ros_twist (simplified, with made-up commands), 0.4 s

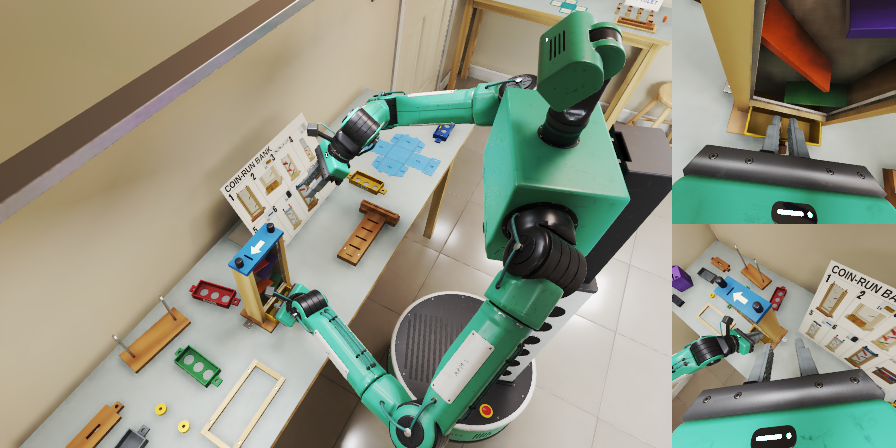R 580 24 1147, 57 26 -78, 42 -91 0, 33. L 644 198 826, 55 -36 -75, -34 -92 19, 12. Base. Camera 365 753 1936, 12 -61 -78, -98 -19 -1

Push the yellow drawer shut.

right_twist: {linear: {x: 0.000, y: 0.000, z: 0.000}, angular: {x: 0.00, y: 0.00, z: 0.00}}
right_gripper: {position: 0.033}
left_twist: {linear: {x: -0.037, y: 0.009, z: 0.053}, angular: {x: 0.13, y: -0.10, z: 0.00}}
left_gripper: {position: 0.029}
cmd_vel: {linear: {x: 0.000, y: 0.000}, angular: {z: 0.000}}
